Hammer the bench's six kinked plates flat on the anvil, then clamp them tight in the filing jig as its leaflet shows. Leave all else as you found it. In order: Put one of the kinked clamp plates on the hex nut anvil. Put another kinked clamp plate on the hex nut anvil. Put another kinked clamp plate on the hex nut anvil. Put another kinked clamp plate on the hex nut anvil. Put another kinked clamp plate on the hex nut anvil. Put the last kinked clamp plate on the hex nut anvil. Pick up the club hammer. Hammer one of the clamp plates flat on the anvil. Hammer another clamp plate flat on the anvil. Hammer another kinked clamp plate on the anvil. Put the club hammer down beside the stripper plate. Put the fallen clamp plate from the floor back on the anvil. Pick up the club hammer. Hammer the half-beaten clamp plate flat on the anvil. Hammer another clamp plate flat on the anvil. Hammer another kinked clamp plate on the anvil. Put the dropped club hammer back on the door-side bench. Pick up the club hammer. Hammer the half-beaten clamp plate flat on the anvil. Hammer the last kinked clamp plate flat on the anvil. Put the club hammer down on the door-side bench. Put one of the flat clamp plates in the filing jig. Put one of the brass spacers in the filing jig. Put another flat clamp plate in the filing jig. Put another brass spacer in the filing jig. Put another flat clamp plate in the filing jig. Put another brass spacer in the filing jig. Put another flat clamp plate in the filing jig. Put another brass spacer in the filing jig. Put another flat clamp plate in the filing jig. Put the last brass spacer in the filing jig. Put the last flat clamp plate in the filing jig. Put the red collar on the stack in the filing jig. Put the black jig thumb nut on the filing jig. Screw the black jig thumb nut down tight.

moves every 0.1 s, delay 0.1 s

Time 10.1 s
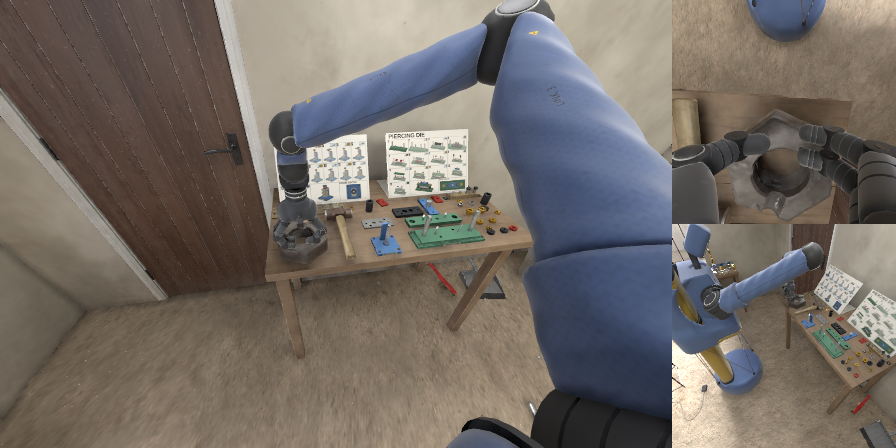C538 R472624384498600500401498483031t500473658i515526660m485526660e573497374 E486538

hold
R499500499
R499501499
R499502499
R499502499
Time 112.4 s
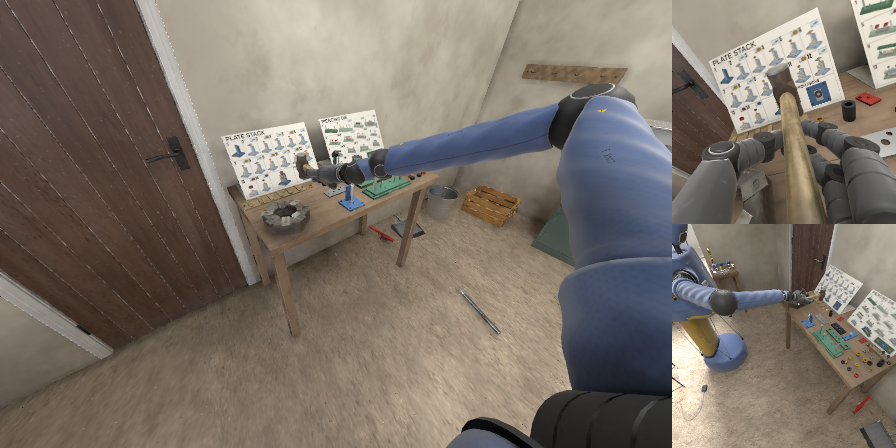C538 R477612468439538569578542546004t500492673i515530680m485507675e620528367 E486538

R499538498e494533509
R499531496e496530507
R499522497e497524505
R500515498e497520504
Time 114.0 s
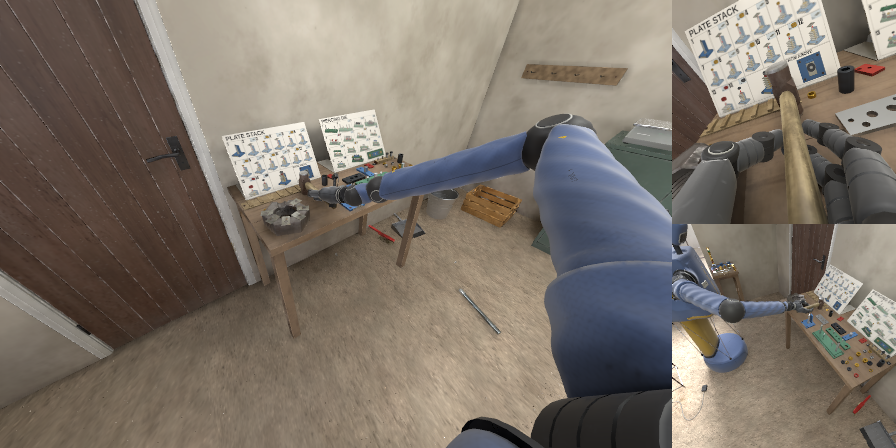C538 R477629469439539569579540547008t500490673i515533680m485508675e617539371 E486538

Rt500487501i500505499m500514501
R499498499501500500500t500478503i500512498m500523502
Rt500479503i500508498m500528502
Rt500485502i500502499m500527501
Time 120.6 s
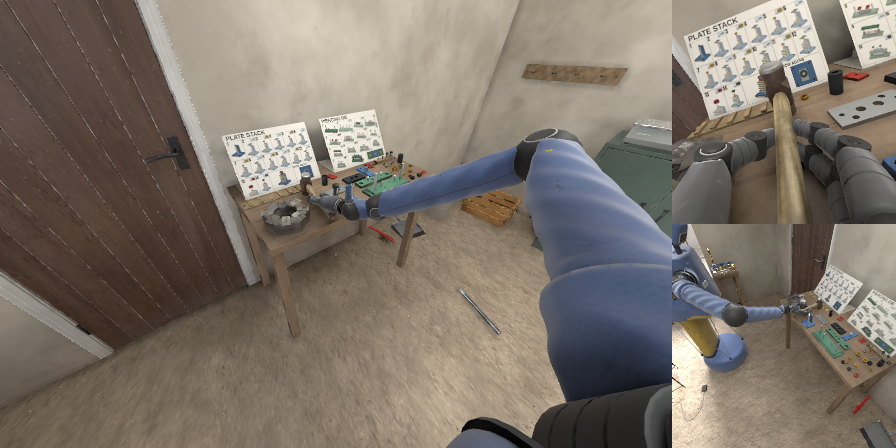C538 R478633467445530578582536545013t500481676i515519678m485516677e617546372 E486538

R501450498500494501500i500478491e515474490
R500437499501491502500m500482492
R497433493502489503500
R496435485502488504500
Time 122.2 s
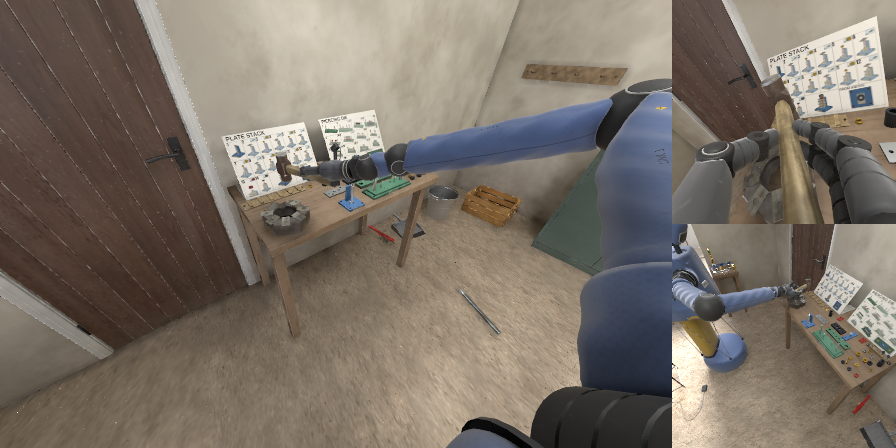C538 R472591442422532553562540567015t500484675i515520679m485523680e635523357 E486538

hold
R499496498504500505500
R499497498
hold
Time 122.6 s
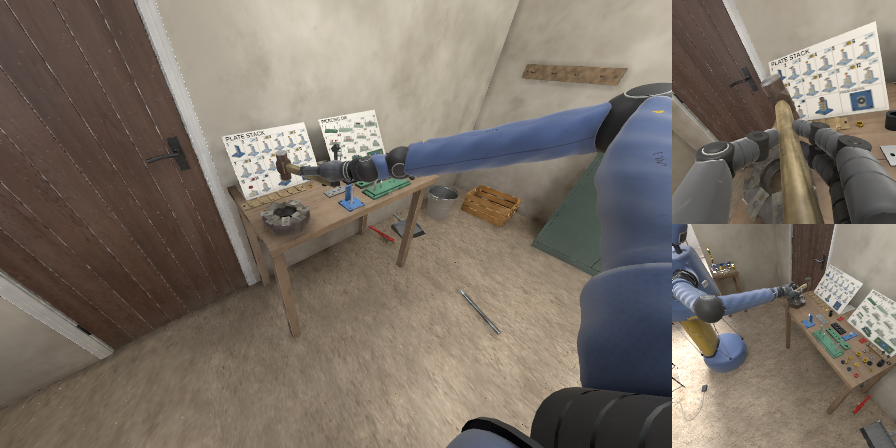C538 R472591442421530554561540568015t500484675i515520679m485523680e635525357 E486538

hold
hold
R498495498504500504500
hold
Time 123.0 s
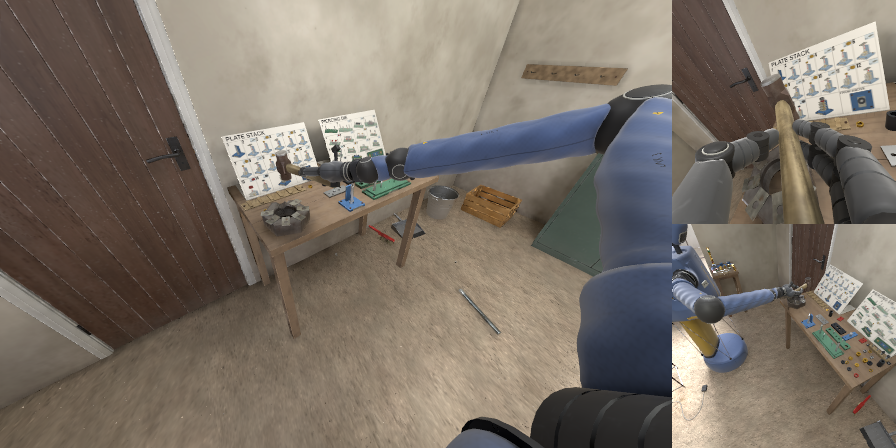C538 R472591442421529554561540568015t500484675i515520679m485523680e635525357 E486538

R498495498
hold
hold
R502499512502503505500
R505503526501507505500e489502508
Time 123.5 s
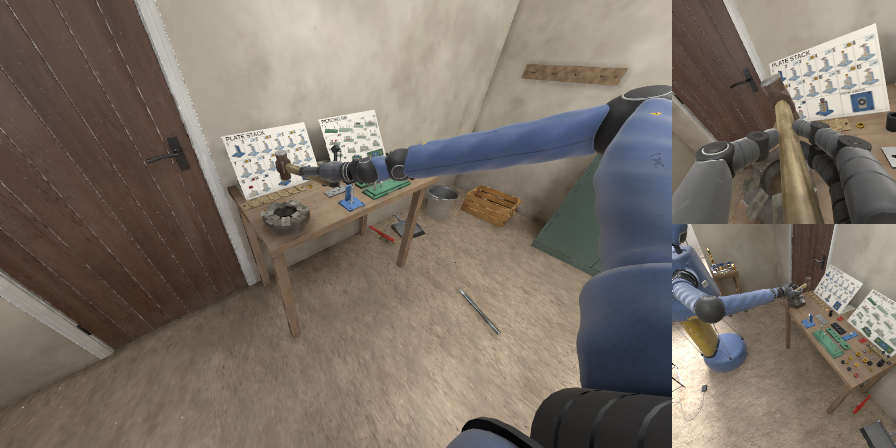C538 R473591446422528556563541566015t500484675i515519678m485523680e635526358 E486538

R508507539499513505500e483503512
R507508542498516505500i500483493m500471488e482508514
R507513540499517505500i500480492e481516516
R507520534500516505500e482519516
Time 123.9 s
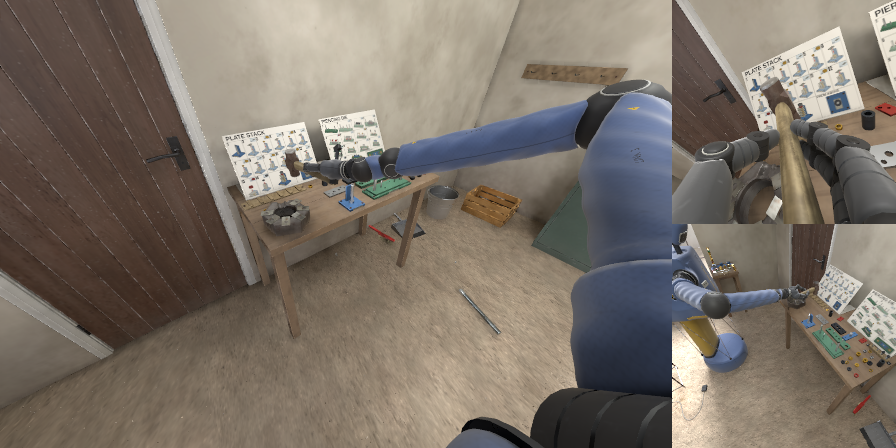C538 R476598463435531570574546549014t500484675i515517678m485525680e627524363 E486538

R505530525501510504500e485527515
R503541517e490534513
R501546507e493537511
R501542501e494534509
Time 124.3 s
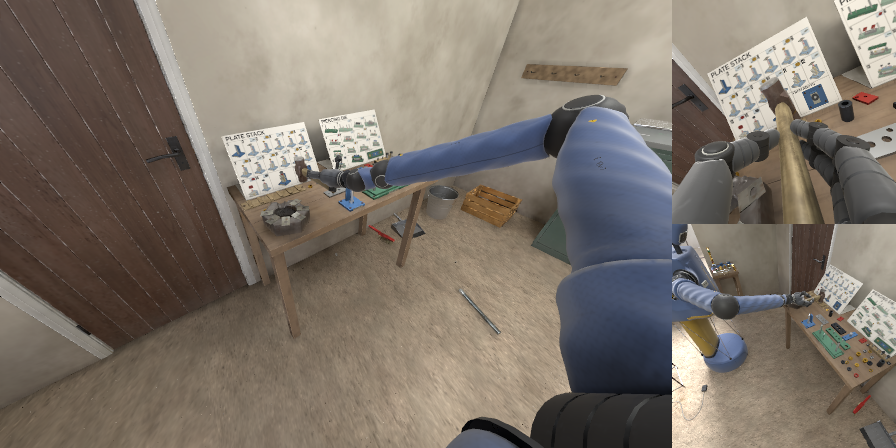C538 R478616469439532573577547544014t500484675i515517678m485525680e621533368 E486538

R500534498e493530508
R498528497e494528507
R498519497e496525505
R500512498e499519503
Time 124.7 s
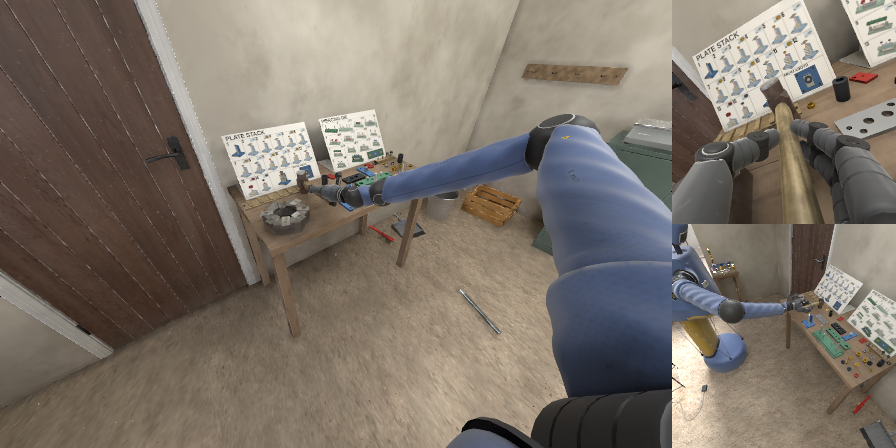C538 R478626469439531573576547544014t500484675i515517678m485525680e618540370 E486538

R500506498e500515502
Re500509501
R499502499e500505501
Re501504500
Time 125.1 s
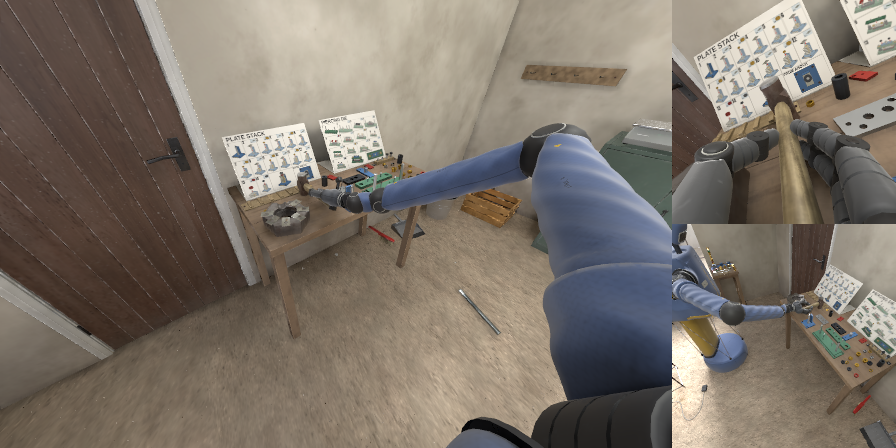C538 R478628470438528574576548545014t500484675i515517678m485524680e618543371 E486538

Re501503500
Re501503500
Re501502500
R500496499503500504500
hold
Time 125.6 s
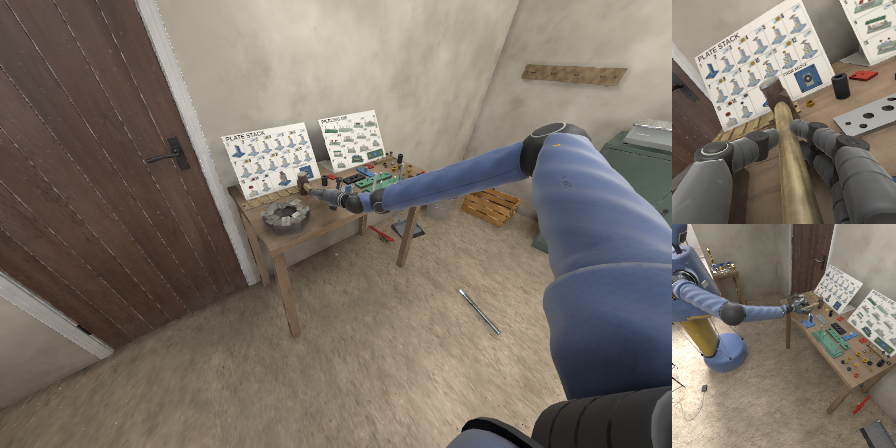C538 R478628470438527574575548545014t500484675i515517678m485525680e618544371 E486538

hold
hold
R498495498
hold
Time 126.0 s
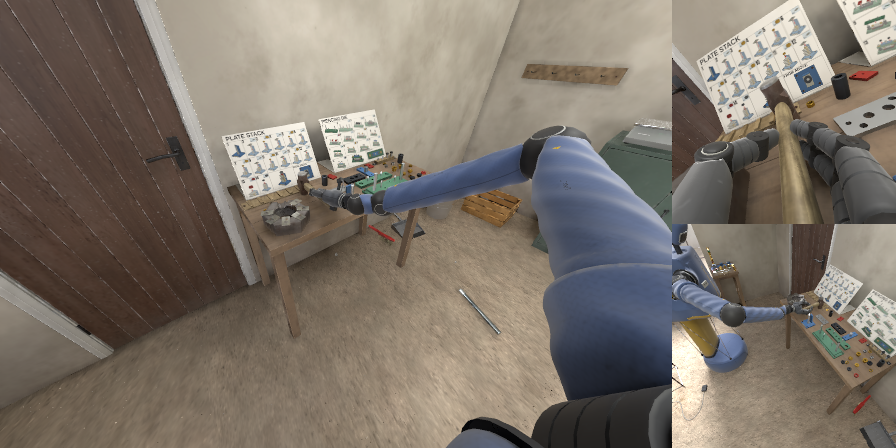C538 R478628469438526574574549545014t500484675i515517678m485525680e619545371 E486538

hold
hold
R500496498503500504500
hold
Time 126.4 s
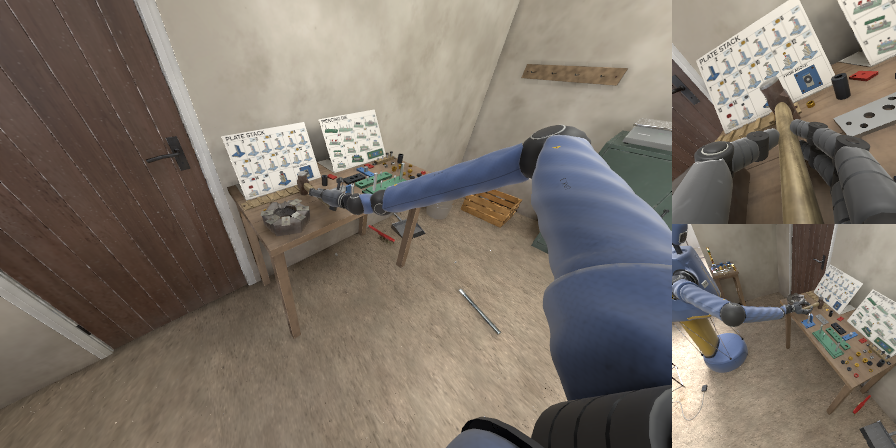C538 R478628469438526574574550545014t500484675i515517678m485525680e619545371 E486538

hold
hold
hold
R499497499500500498500t500512495i500489496m500484495
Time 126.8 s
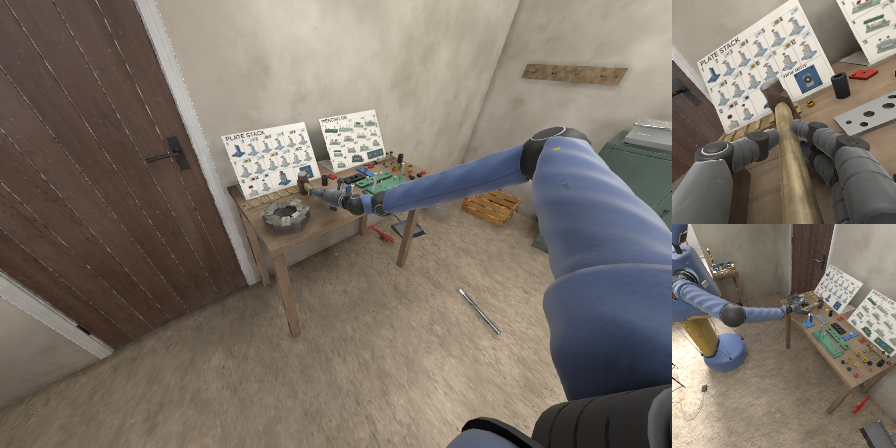C538 R478628469438526574574551545014t500484675i515517678m485525680e619545370 E486538

Rt500501500i500499500m500498500
Rt500499500i500501500m500501500
R500501499t500497500i500502500m500502500
Rt500496500i500502500m500502499
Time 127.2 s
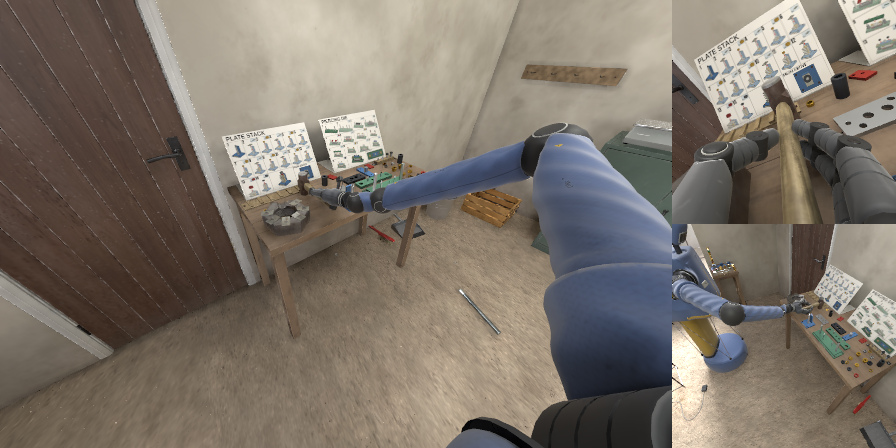C538 R478628470438527574575549544019t500482675i515520678m485529681e619544371 E486538

Rt500492500i500508499m500504498
Rt500484501i500518499m500510497
Rt500485501i500515500m500509497
Ri500509501m500504499
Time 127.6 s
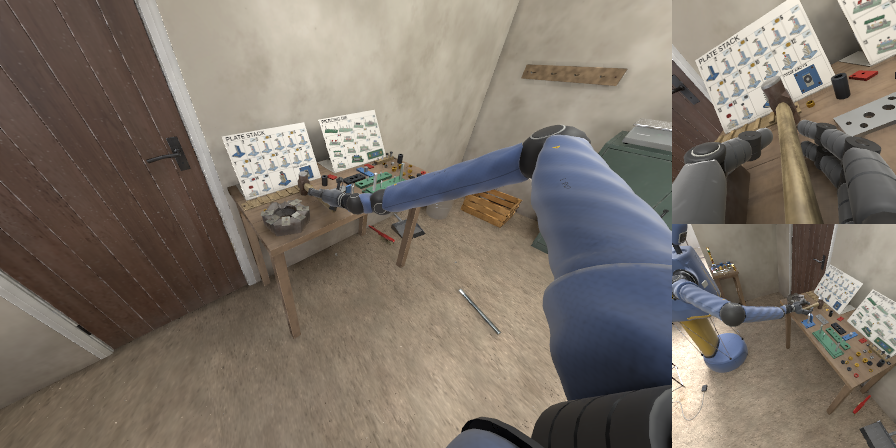C538 R478628470438527574575549545044t500468676i515533678m485536678e618544371 E486538

hold
Rm500498500
Rm500498500
Rm500498500
Rm500498500
Rm500498500
Rm500498500
Rm500498500
R500498499
Rm500498499
Rm500498499
hold
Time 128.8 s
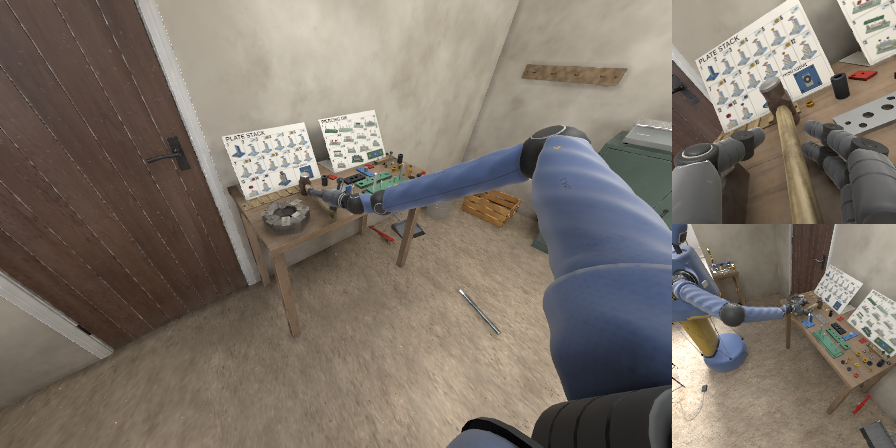C538 R478628470438527574575549545049t500464676i515536678m485535678e619545371 E486538

hold
R498507499503498495500t500501500i500498499e500510501
R498516500505496490500t500509498i500492498m500493499e500517501
R499517500505496490500t500517495i500485496m500487497
R499510500504498493500t500522493i500482495m500483495
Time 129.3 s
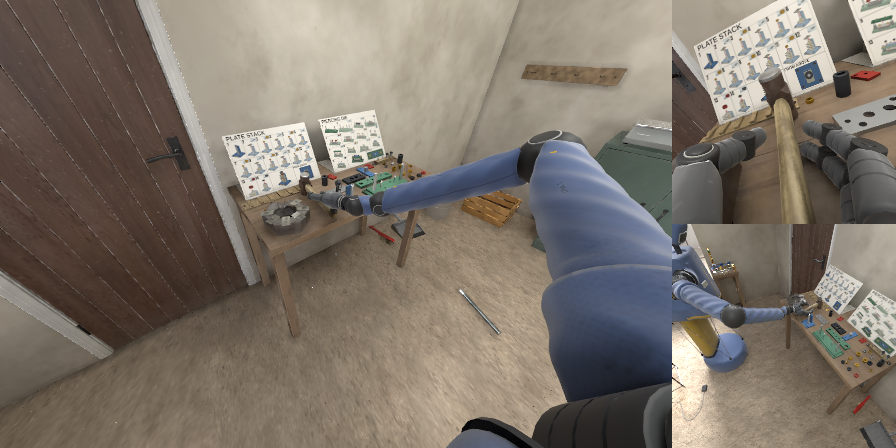C538 R478633470438529573577539550034t500472674i515529677m485529677e618548371 E486538

R499502499502499496500t500494502i500504501m500504501
Rt500486505i500510503
R500499499t500482506i500512504m500512504
Rt500494502i500505502m500509503
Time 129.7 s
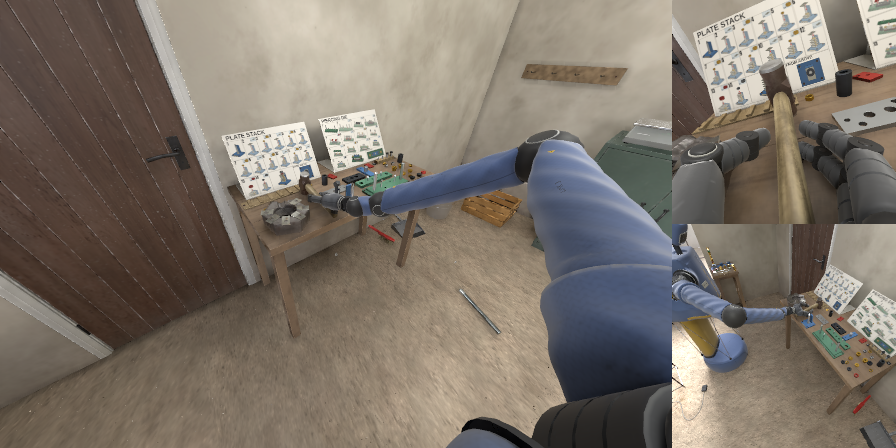C538 R478634470438530573578535552041t500466677i515532678m485528677e618547372 E486538

Rt500505500i500496501m500500502
Ri500494500m500497501
Rt500507499i500494499m500495500
Rt500506499i500493499m500494499
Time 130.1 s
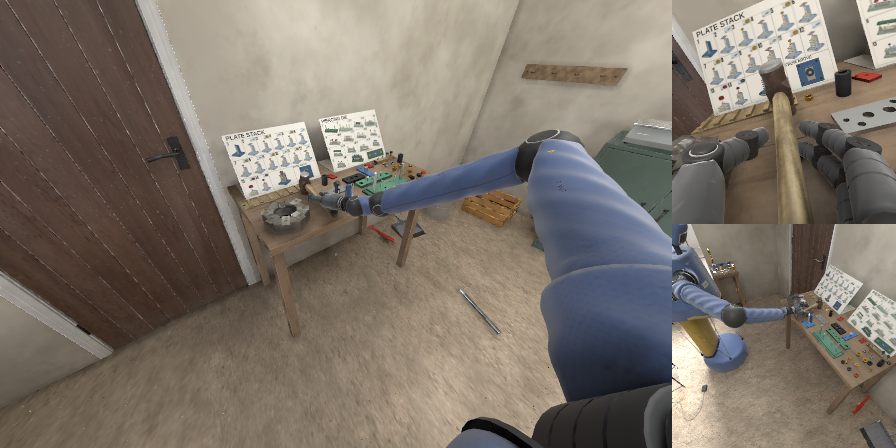C538 R478634470438530573578535552034t500470677i515528678m485527678e618547372 E486538

Rt500506500m500494500
Rt500505500i500495500m500495500
Rt500504500i500496500m500495500
Rt500505500i500496500m500495500
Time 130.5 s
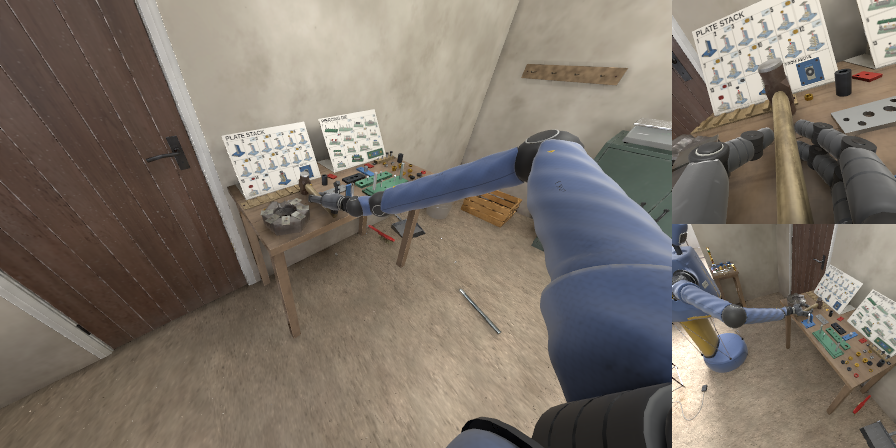C538 R478634470438530573578535552022t500477677i515522678m485520678e618547372 E486538

Rt500505500i500495500m500495500
Rt500505500i500501500m500495500
Rt500499500i500501500m500495500
Rt500499500m500495500
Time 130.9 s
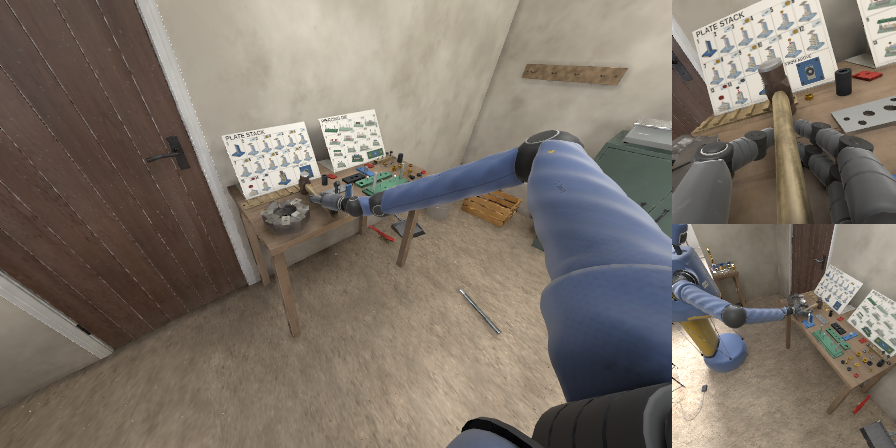C538 R478634470438530573578536552016t500480677i515522678m485515678e618547372 E486538

Rm500495500
Rm500494500
Rt500502499i500499499m500499499
Rt500505499i500496499m500498499
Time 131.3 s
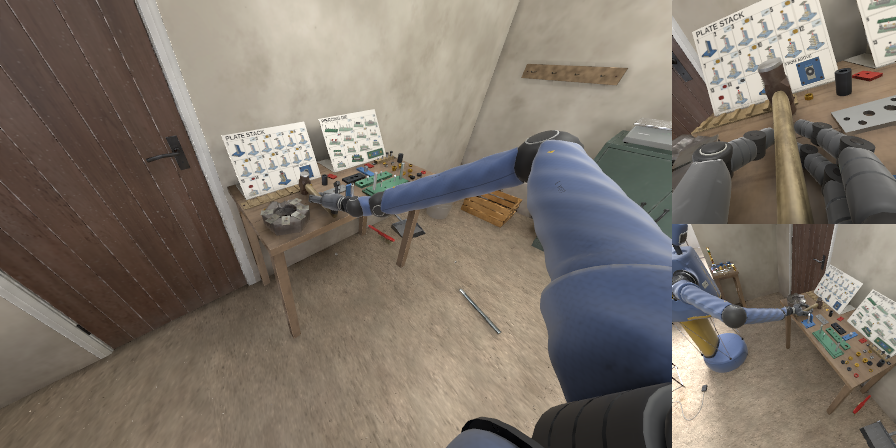C538 R478634470438530573578536552014t500479677i515522678m485510678e618547372 E486538

hold
Rt500505499i500496499m500497499
Rt500504498i500495499m500496498
Rt500505498
Ri500494498m500496498
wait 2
R499495499
R499494499
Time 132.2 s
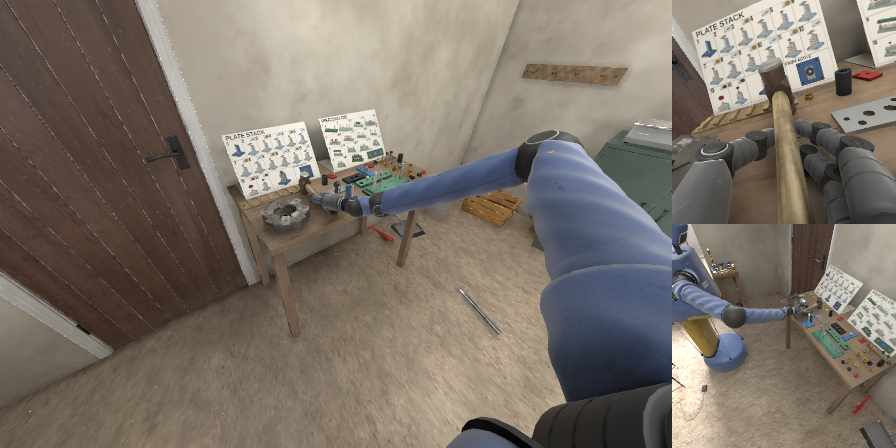C538 R478633470438530573578536551012t500481676i515521678m485509677e618547372 E486538

R499494499
hold
Rt500506498i500493498
Rt500507498m500497499
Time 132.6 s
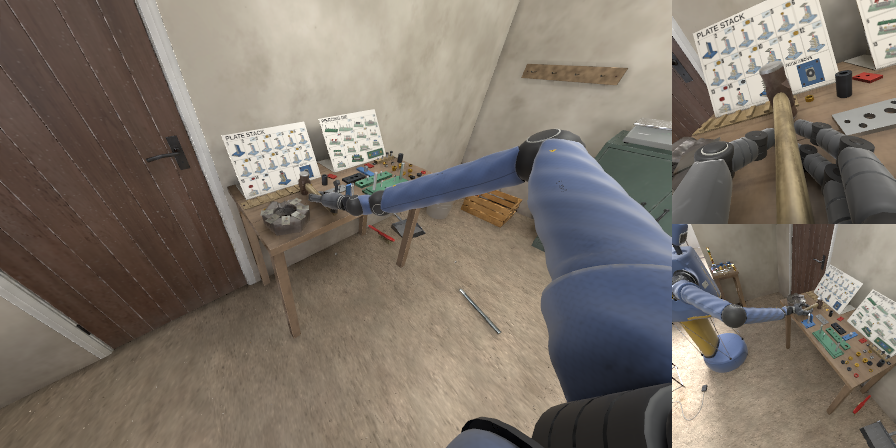C538 R478633470438530573578536551011t500482676i515522678m485509677e618547372 E486538

Rt500508497i500492498m500496499
hold
Rt500505498i500494498m500498499
R500496499i500493498m500499500
R500494499
R500494499
R499495498501500500500t500506498i500492498m500497499
